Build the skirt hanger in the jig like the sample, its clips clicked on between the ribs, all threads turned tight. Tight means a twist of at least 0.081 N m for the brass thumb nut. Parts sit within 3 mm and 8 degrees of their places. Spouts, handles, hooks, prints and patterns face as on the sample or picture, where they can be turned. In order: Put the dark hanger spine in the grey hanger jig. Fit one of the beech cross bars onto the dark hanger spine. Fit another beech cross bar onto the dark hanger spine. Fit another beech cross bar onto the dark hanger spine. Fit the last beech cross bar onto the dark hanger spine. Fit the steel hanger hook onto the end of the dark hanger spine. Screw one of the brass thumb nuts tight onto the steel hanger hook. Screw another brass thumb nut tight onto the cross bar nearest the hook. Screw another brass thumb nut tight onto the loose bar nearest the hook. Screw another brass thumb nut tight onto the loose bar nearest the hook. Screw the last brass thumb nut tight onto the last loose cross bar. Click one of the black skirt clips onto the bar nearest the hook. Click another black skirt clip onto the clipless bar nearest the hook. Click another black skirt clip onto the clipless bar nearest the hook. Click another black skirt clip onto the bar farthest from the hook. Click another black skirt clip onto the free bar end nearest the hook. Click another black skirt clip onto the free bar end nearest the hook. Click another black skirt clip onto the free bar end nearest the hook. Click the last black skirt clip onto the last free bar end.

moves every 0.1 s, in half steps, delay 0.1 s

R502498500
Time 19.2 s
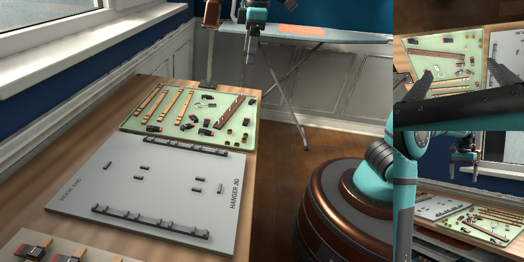C533 R540555433500600500488500401110

R502498500 E510506
E535521
E569541
E597558
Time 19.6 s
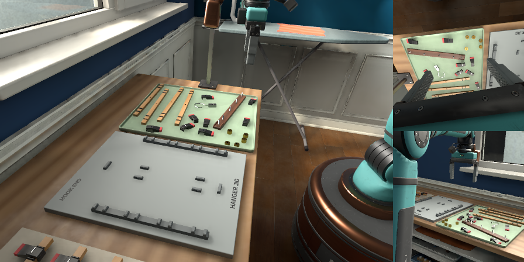C533 R540555433500600500488500401110

E611566
E604562
E579547
hold
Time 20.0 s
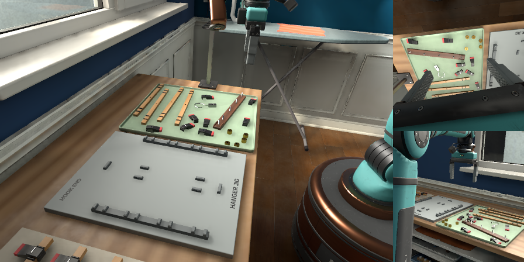C533 R540555433500600500488500401110

hold
hold
hold
hold
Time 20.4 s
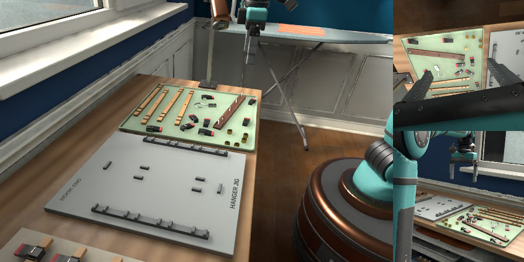C533 R540555433500600500488500401110

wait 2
R502498502
R503498506 B500502500
R505498509 B500504500
R506498513 B501506500
R506496517 B501508500
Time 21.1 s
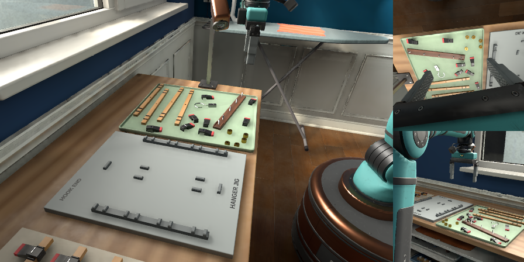C533 R540555433500600500488500401110

R507498523 B501510500
R509498527 B501512499
R510498531 B502513499
R510498533 B502514500
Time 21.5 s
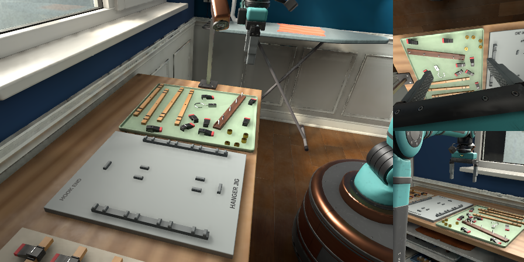C533 R540555433500600500488500401110

R510496535 B502515500
R511496537 B502516500
R511496537 B502516500
R511498537 B502515500
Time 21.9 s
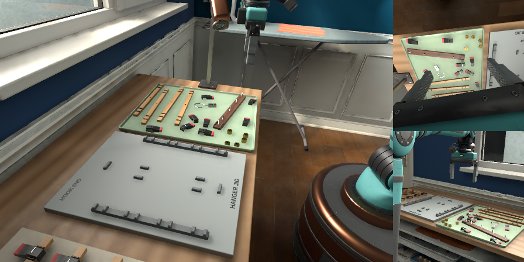C533 R540555433500600500488500401110

R511498537 B502515499
R511498537 B502515499
R510498533 B501514500
R510498531 B501513500
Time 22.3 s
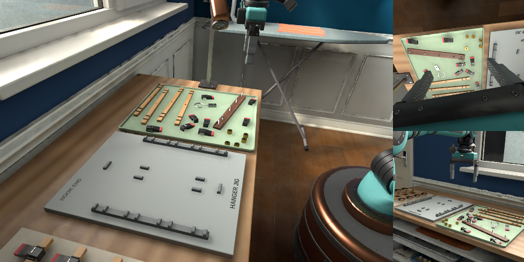C533 R540555434500600500487500401110

R509498527 B501511500
R507498523 B501509500
R506498519 B501508500
R506496515 B501506499
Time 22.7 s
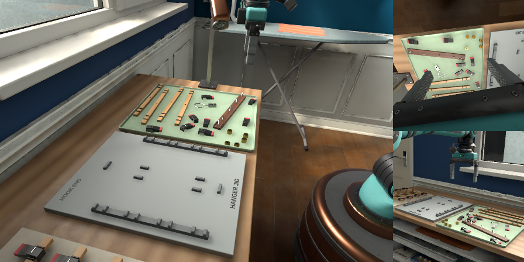C533 R540555434500600500487500401110

R505498509 B501504499
hold
hold
hold
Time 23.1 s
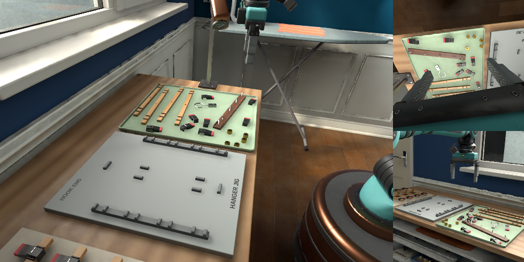C533 R540555434500600500487500401110

hold
E498501
E481503
E451507
E417512
E392516
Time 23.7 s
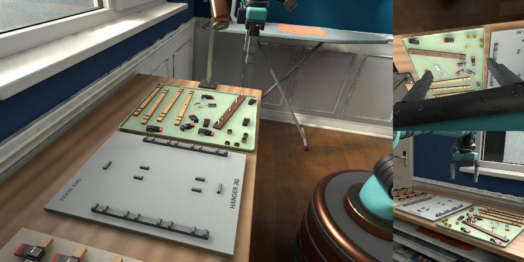C533 R540555434500600500487500401110

E383518
E392516
E420512
hold
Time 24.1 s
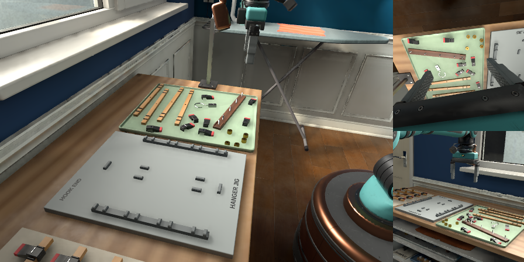C533 R540555434500600500487500401110

hold
hold
hold
hold
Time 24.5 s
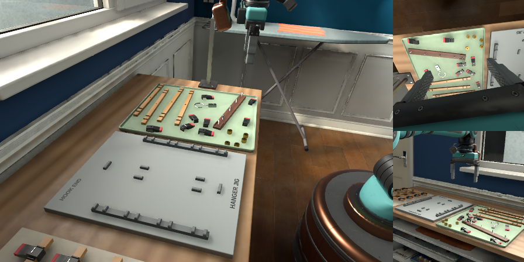C533 R540555434500600500487500401110

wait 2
R501498512500496500460
R501500526500490500460
R498506549500480500460
R496514565500470500460
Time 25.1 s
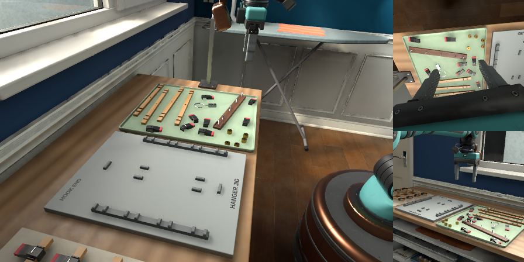C533 R540555437500600500491500400069

R497526572500462500500
R499536570500458500500
R499544560500456502500
R498548550502456502500
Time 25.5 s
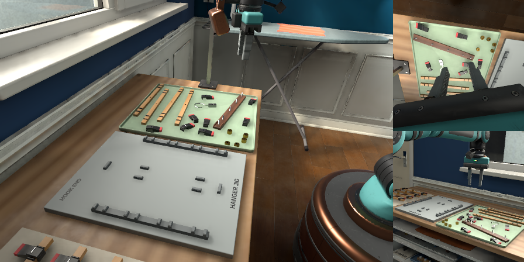C533 R539562451500600500518500402039

R499554540502456500500
R500556533502456500500
R499560527500456500500
R501560524500456500500
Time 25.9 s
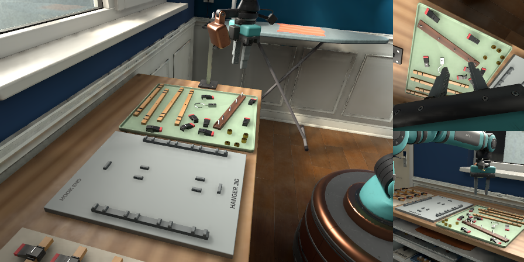C533 R539572457500600500544500410039

R501562521500456500500
R501564514500456500500
R501566513500456500500
R501568511500458500500
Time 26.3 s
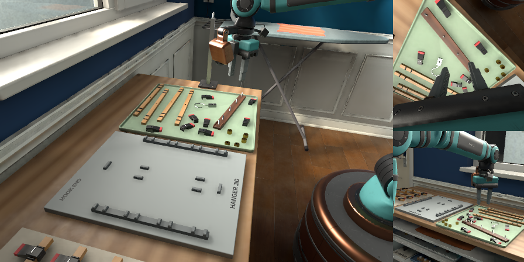C533 R539583460500600500565500424039

R502572510500458500500
R501574507501458501500
R501572504501464502500
R501564502500470500500
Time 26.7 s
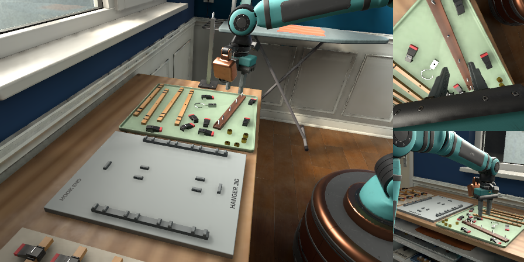C533 R539596462500600500582500443039

R501548502500478500500
R502532499500486500500
R502514499
hold
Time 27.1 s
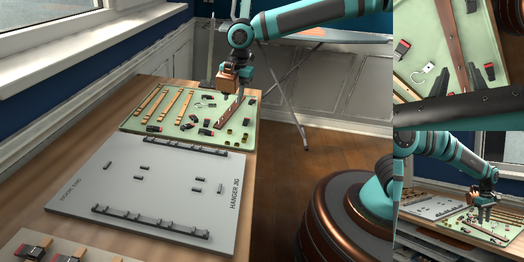C533 R538605463500600500589500455039

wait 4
R504496498
hold
hold
hold
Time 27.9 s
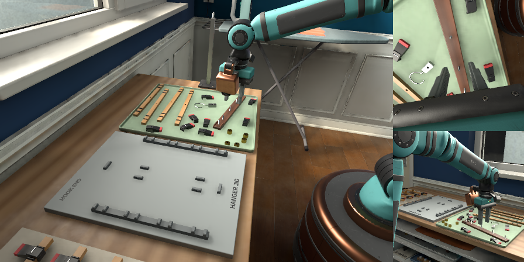C533 R539605462500600500589500455039

R500506500500498500500
R500514500
R501526502
R501532502
R501534502
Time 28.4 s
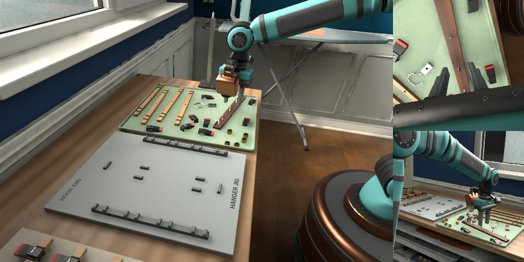C533 R539607463500600500590500455039

R502530499
R502522499
R502514499
R502506499
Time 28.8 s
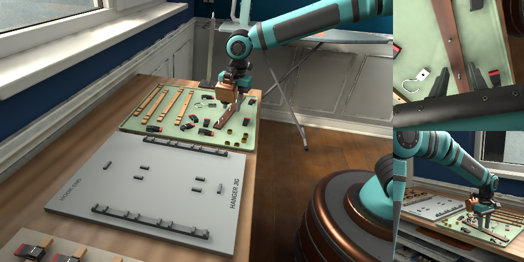C533 R539614463500600500590500455039

hold
hold
hold
R502500499
R502502499500500500461
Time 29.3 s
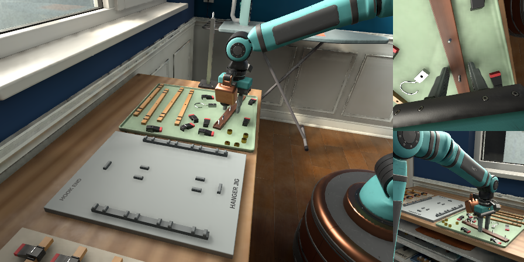C533 R539614463500600500590500455039

R502504499
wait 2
R500498500
R500486500
R498470496
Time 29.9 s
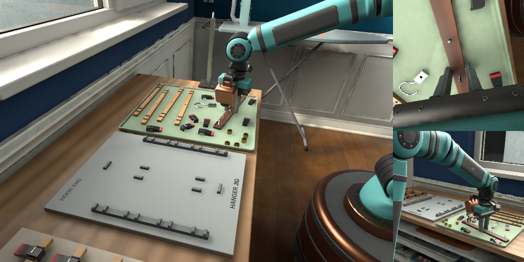C533 R539615463500600500590500455027

R495440485501506502500
R487422469501514502500
R467422440500526500500
R452440415498532501500
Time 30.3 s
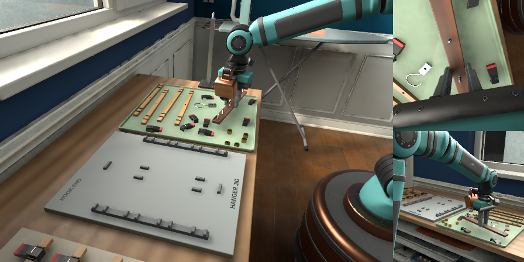C533 R537607461500600500588501452027

R437462395498538501500
R437478388498542501500
R438488389500544500500
R440494393500544500500
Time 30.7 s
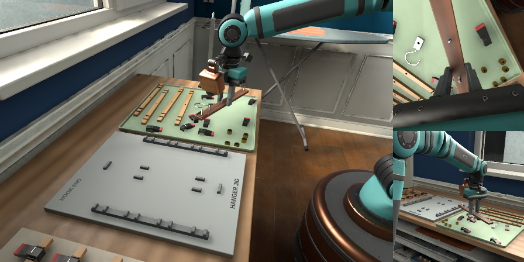C533 R527599444500600500575500434027

R440496396499544501500
R441498400499544502500
R444498401497544500500
R444498402497546501500
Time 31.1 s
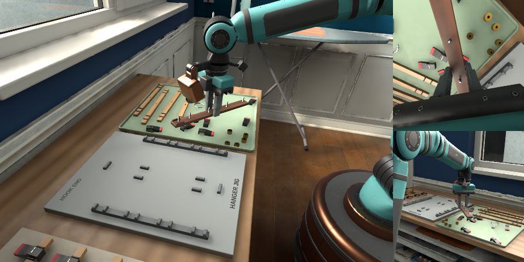C533 R516598425500600501554501416027

R443498403499546502500
R444496402500544500500
R443496400500544500500
R442496398500544500500
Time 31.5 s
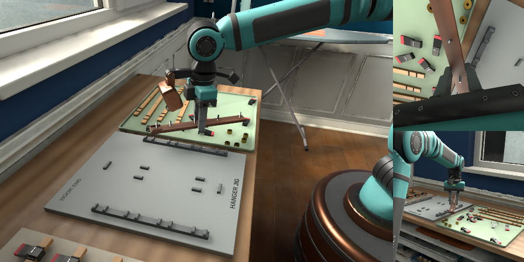C533 R506598407500600500528500404027

R439500395500544502500
R437504392498544502500
R438512393498542500500
R441518398498538500500
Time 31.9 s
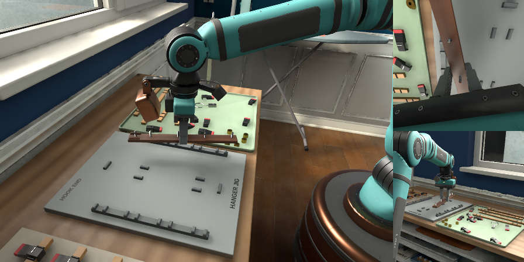C533 R493599386500600500497500400027

R451530415500530500500
R462538436500524502500
R480536463498516502500
R490528482498510500500
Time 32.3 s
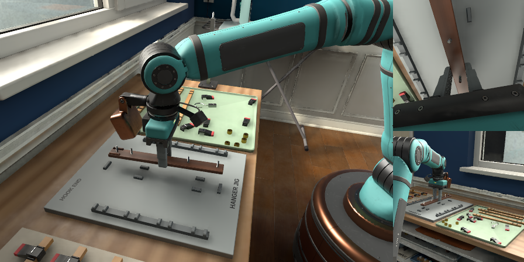C533 R485604372500600501480501402027

R499514496
R500506500
hold
hold
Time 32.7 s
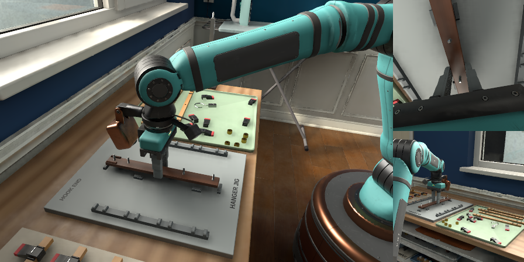C533 R483608370500600500475500403027

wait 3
R503494503
hold
hold
R503496503
hold
hold
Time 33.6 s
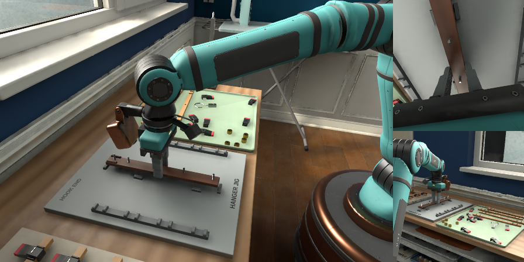C533 R483608370500600500476500403027

R502498501
R500502502
R500506502
R500508502
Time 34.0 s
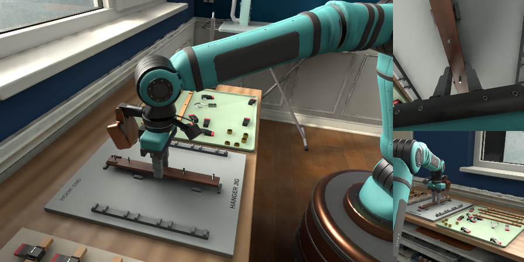C533 R483608370500600500476500403027

R500508502
R500508502
R502510501
R502510501
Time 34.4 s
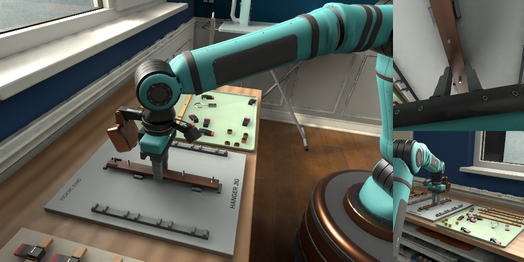C533 R483611370500600500476500403027

R502510501
hold
hold
hold
R502500501500500500510
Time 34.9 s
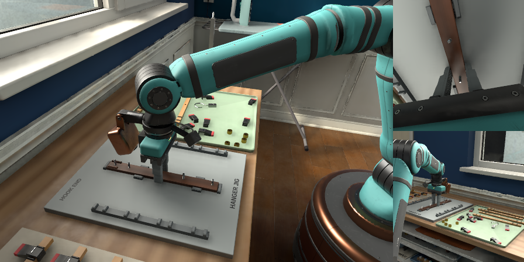C533 R483612370500600500476500403027

hold
hold
hold
R502488501
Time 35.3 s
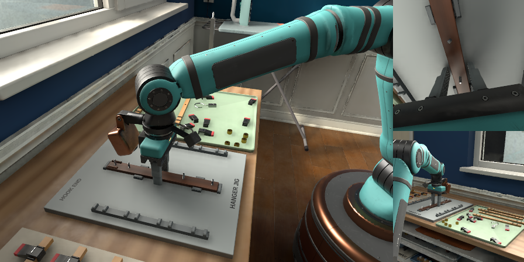C533 R483613370500600500476500403037

R502476501
R500454508500502502500
R499430519500508502500
R495426547500518500500
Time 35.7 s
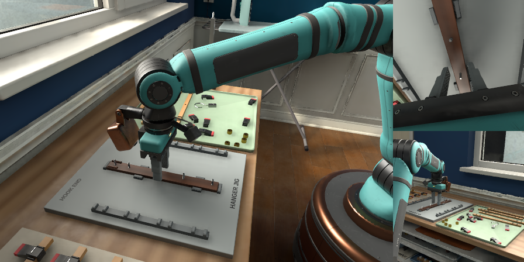C533 R483608371500600500475500403037

R491446581500530500500
R486472607500538500490
R485488614500542500500
R486494608500544500500
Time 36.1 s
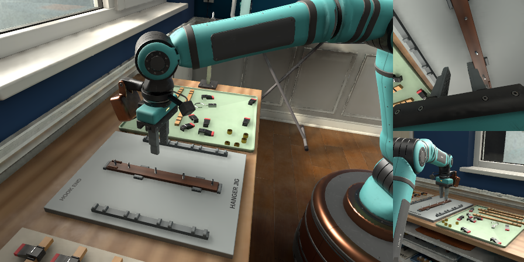C533 R481599388500600500454500411027

R488496603500544500500
R487498599500544500500
R489496596500544500500
R488496593500544500500
